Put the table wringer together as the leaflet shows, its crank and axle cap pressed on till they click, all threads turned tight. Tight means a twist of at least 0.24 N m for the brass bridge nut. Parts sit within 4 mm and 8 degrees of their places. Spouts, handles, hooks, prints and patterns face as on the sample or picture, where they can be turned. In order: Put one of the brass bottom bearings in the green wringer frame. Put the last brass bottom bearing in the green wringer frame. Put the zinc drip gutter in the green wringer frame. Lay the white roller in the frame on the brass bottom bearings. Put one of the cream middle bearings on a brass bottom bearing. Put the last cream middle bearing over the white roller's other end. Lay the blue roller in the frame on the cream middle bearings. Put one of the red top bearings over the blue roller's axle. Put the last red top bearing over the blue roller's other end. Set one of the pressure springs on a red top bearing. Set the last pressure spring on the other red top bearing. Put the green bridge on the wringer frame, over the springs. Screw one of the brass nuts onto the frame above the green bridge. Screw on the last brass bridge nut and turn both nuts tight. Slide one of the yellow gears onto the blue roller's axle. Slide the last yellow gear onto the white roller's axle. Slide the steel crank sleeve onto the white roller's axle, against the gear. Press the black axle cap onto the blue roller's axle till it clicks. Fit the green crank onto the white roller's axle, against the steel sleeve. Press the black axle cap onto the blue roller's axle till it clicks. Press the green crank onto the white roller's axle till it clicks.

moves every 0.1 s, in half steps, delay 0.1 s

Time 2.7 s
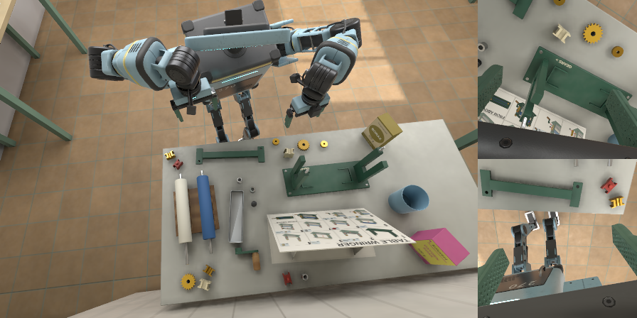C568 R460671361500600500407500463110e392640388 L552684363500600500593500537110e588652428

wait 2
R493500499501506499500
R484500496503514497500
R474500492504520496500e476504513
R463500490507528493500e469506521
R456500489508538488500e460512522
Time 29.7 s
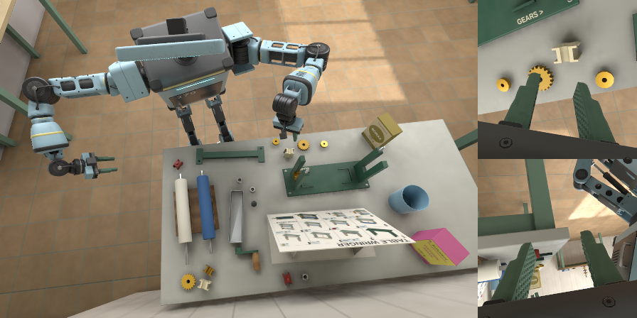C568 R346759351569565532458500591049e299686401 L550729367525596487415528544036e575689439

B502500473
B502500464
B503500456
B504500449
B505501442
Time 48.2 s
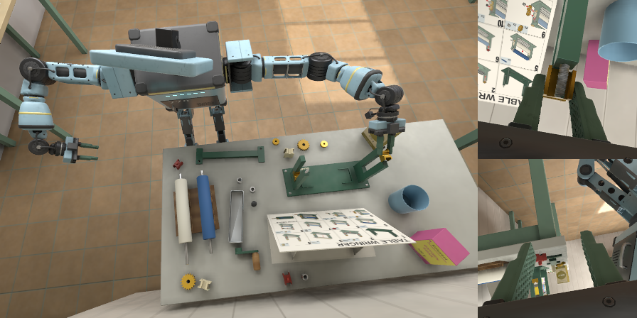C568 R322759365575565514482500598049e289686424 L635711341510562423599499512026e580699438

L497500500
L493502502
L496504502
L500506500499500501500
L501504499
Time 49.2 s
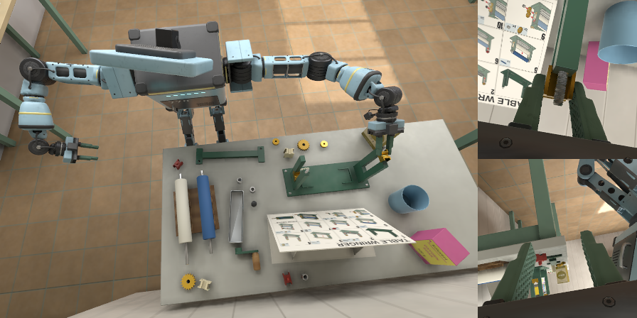C568 R322759365575565514482500598049e289686424 L635714341510562422599500512026e580699439

L501562501
L500562503
L499566501
L499566501
L499566501
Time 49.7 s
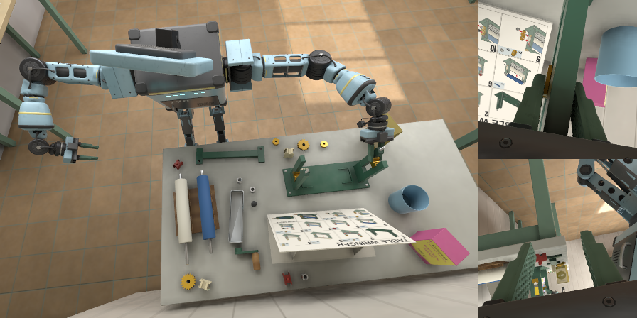C568 R322759365575565514482500598049e289686424 L635731341510562422599499512026e580701443

L499566501
L499562501
L499554501501498501500
L499538501
L499522501
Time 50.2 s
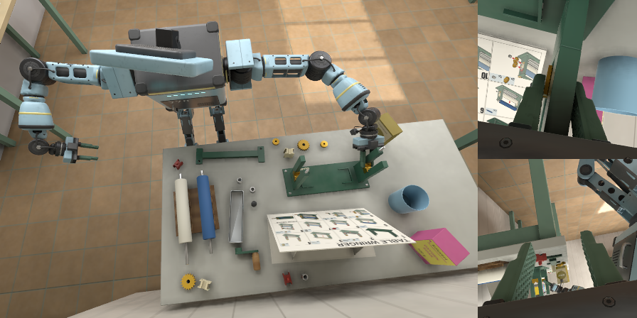C568 R322759365575565514482500598049e289686424 L635746341510562422599499513026e580703442

L499510501
hold
hold
L499500501501502501510
hold
L500500500500500500500
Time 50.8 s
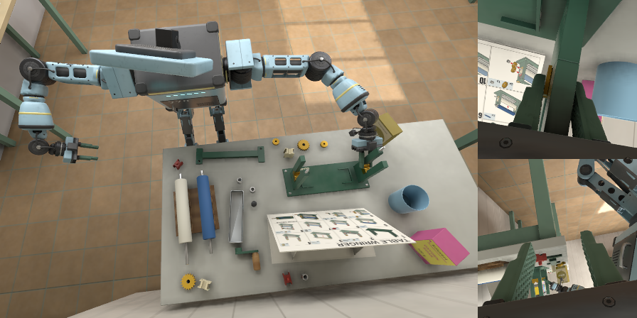C568 R322759365575565514482500598049e289686424 L635748341510563423599500512036e580703442

hold
L498490511
L495474531
L496458551
L492450564501502499500e493496565
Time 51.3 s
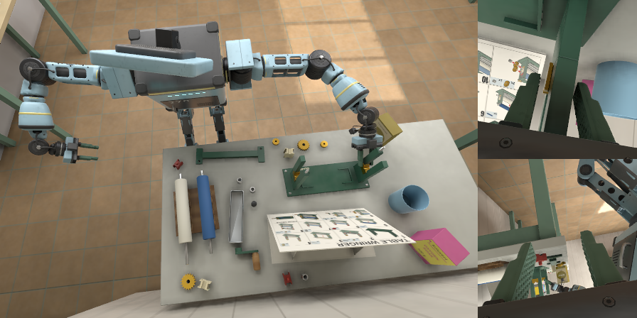C568 R322759365575565514482500598049e289686424 L634744345510562423599499512036e579702449

L483452561502514489500
L469466550508534474500
L456482538512546464540
L444492533510552460540
L437498529509552459537
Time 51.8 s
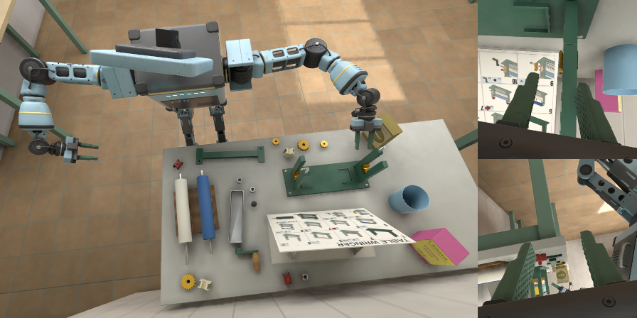C568 R322759365575565514482500598049e289686424 L626735359504566425597479486054e577701463

L436502527507552460500
L434502526507552460500e488508533
L436502525506552462500
L434504523505552463500
L436504522505554463500
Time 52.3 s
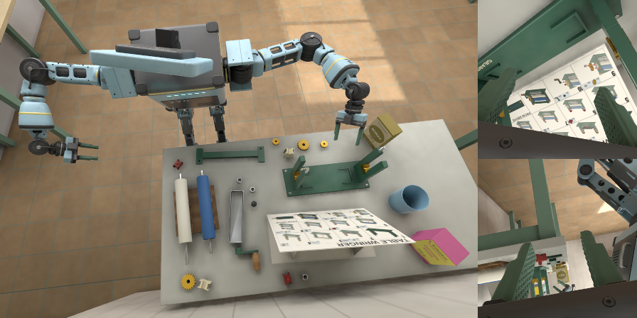C568 R322759365575565514482500598049e289686424 L609735367494571430565449443083e573702473

L433504519505554463500
L434504515502554463500e491508519
L432502510502554463500e493510513
L432502505502556463500e495506511
L434504501499556463500e499502501
